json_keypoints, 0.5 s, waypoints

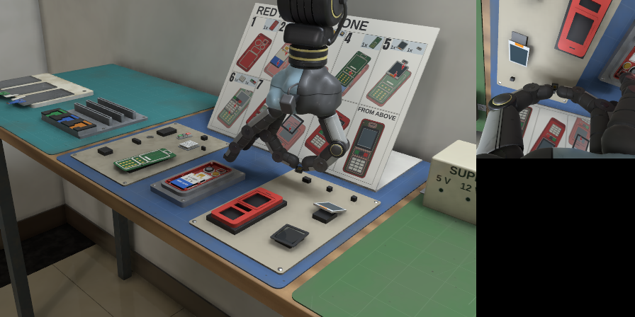R 728 -371 45, 0 -1 -100, 5 100 -1, 5, tips 0 -16 158, 30 117 162, 0 12 160, -30 118 163. Camera -11 -569 398, 84 35 -41, 40 -92 3
{"arm": {"points": [727.7, -370.0, 164.9, 727.5, -383.4, 45.0, 728.8, -358.6, 44.8], "thumb": [0.0, -16.3, 158.1], "index": [30.3, 117.2, 162.3], "middle": [0.0, 11.8, 160.0], "ring": [-30.3, 118.0, 162.6]}}

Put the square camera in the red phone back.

{"arm": {"points": [713.9, -237.9, 154.0, 711.1, -248.8, 34.0, 717.9, -227.9, 34.0], "thumb": [0.0, -15.8, 157.8], "index": [30.3, 117.3, 162.1], "middle": [0.0, 10.1, 159.3], "ring": [-30.3, 118.4, 162.1]}}
